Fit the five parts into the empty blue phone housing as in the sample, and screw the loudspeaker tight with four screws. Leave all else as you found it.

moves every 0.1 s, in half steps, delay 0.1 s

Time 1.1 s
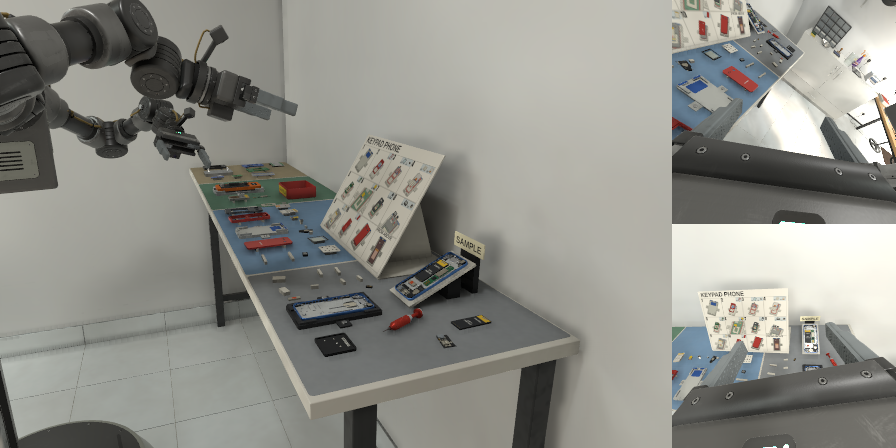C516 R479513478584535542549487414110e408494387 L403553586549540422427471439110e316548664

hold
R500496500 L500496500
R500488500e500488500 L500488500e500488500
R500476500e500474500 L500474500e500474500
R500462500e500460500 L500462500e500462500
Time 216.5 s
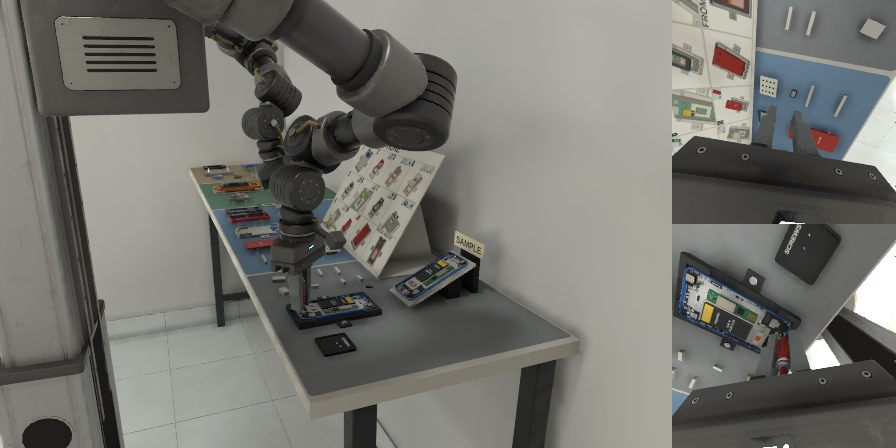C516 R487597453500600500438500422015e528506416 L480574535532594515410535475022e451479584

R498502499502626501500e499504497
R500502500502626501500e500498500
R500502500502626501500
R500502500500626500500e496516491
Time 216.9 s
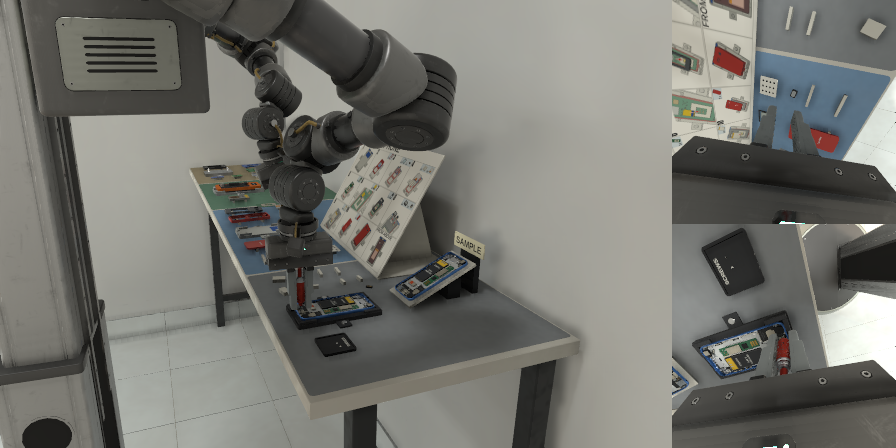C516 R487597453500600500400500496015e528506415 L480574535532594515410535475022e451479584

R498502499500620500500e498506499
R498502499500580500500
hold
hold
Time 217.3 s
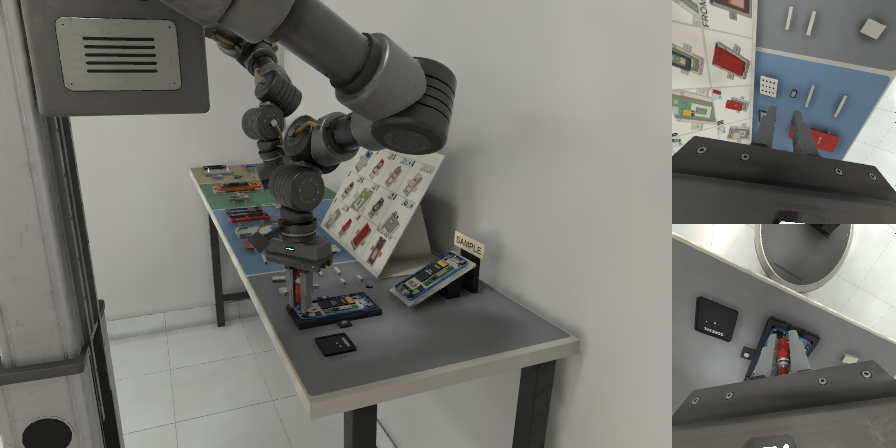C516 R486597453500600500419500559015e528507415 L480574535532594515410535474022e451479584

hold
R500500500
R500496500
R500494500
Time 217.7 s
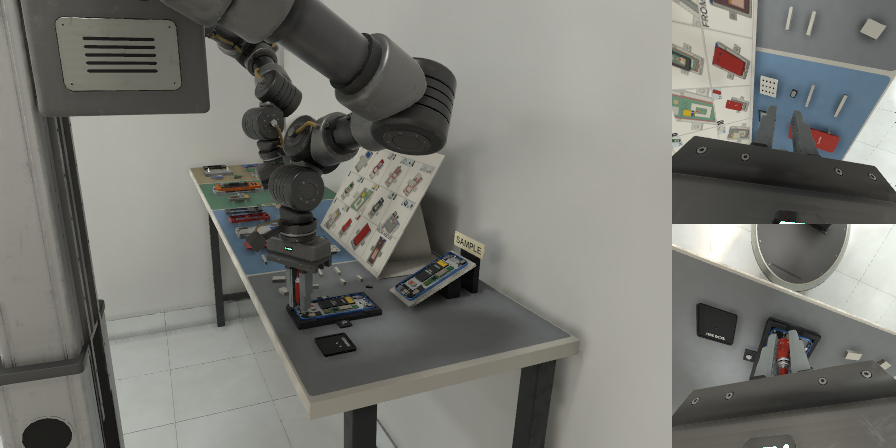C516 R486597453500600500419500559015e528507415 L480574535532594515410535475022e451479584

hold
R501498498500500500500
hold
hold
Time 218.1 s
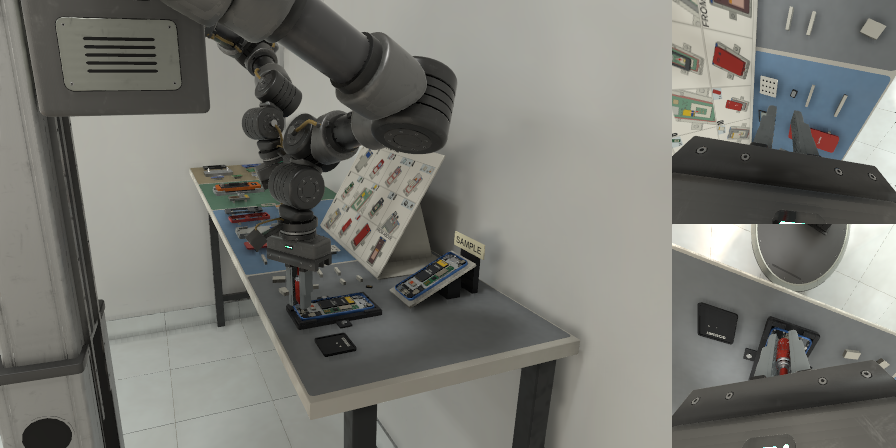C516 R486596453500600500419500559015e528507415 L480574535532594515410535475022e451479584

hold
R502494497500452500500e507480507
R504490493500404500500
R505488491500374500500
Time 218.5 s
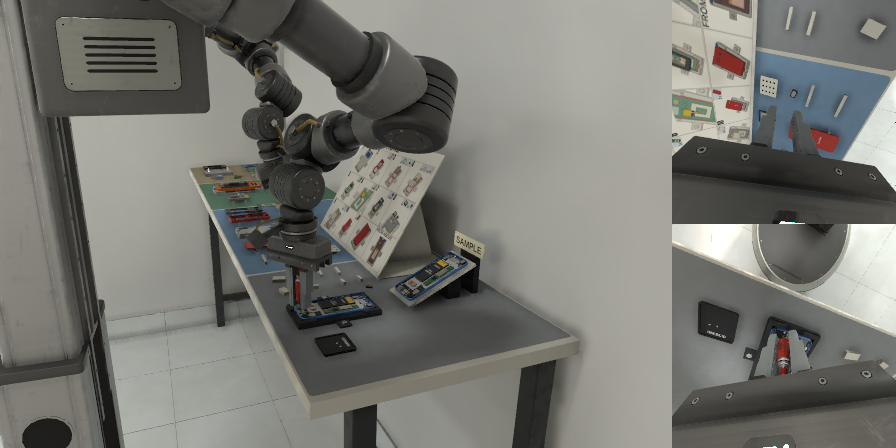C516 R487595453500600500409500542015e530503416 L480574535532594515410535475022e451479584

R507490488500372500500e515458514
R515492479500372500500e519454507
R523496470498372499500e523478481
R527498463498372499500e524488468
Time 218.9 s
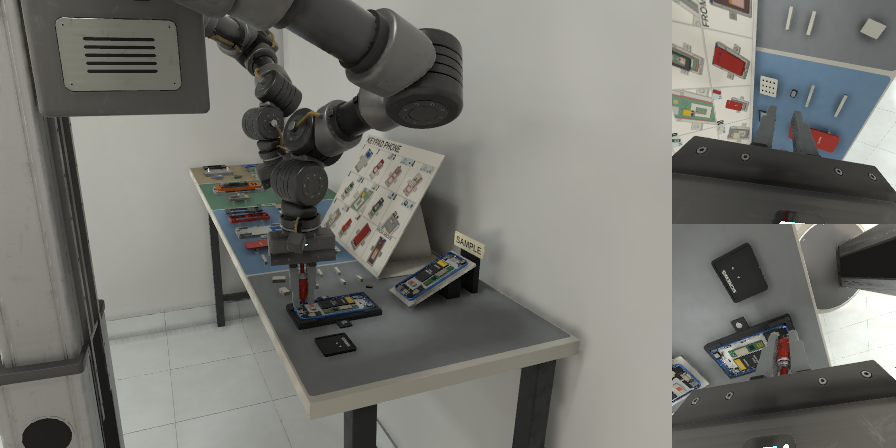C516 R489594450500600500409500458015e533496417 L480574536532594515410535475022e451479584

R528500461498372499500e526482469
R530500459500372500500
R531500458499372502500e527484460
R529500457499372502500e524486461
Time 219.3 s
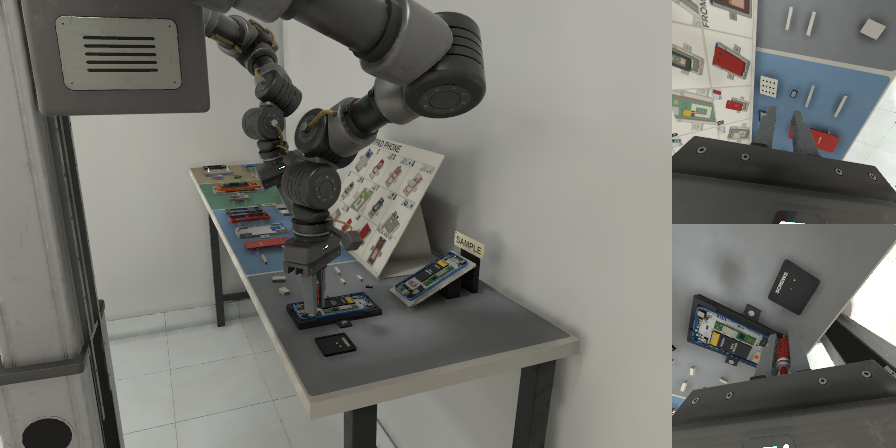C516 R495594442500600500474500404015e538493410 L480574535532594515410535475022e451479584

R530500459500372500500e522498453
R525504466500372500500e516498463
R518508474500372500500e510508464
R513508480500370500500e507506474
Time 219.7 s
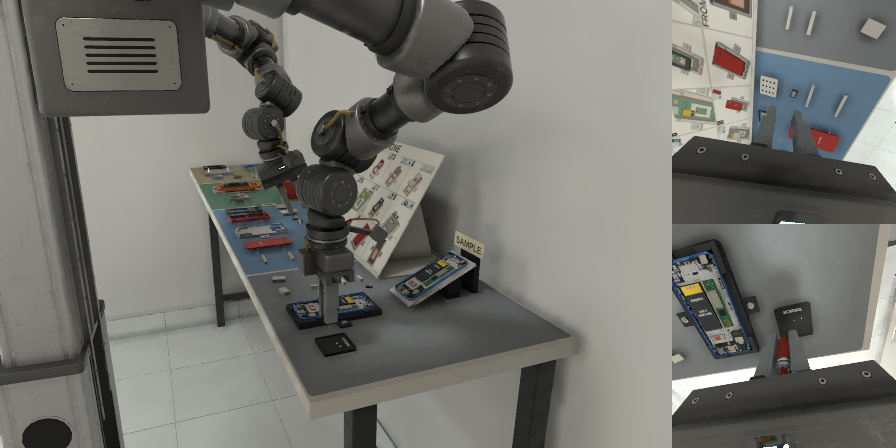C516 R500594435500600500557500418015e542492402 L480574535532594515410535475022e451479584

R510508483500380500500e505516468
R507508488500420500500e502514478
R504508493500466500500e499512486
R501508498
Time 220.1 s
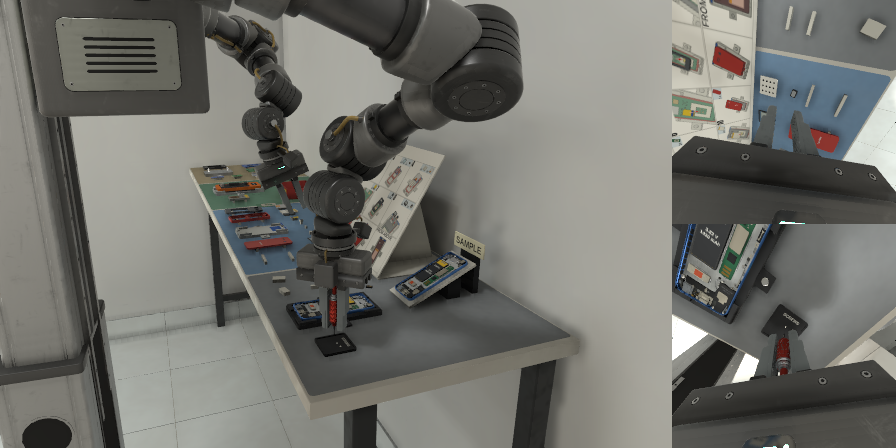C516 R502596432500600500596500471015e543495398 L480574535532594515410535475022e451479584

R500508500
hold
hold
hold
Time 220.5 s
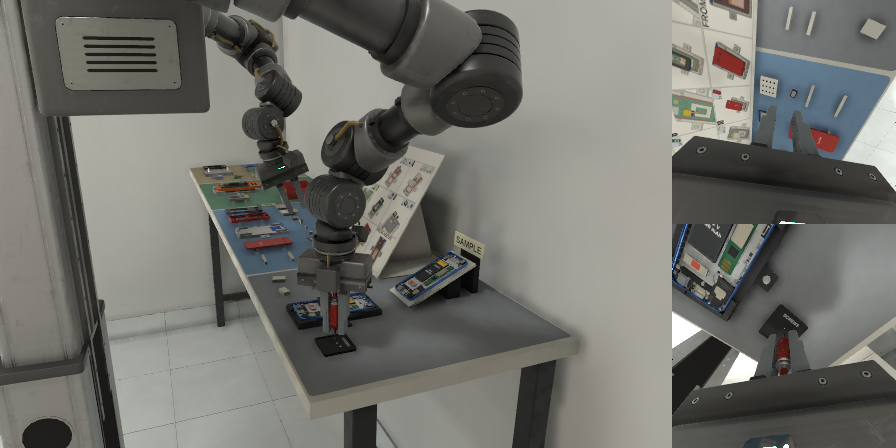C516 R502597432500600500596500472015e542496397 L480574535532594515410535475022e451479584

hold
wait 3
R501504503500494500500
R502508504500488500500
R501510503500488500500
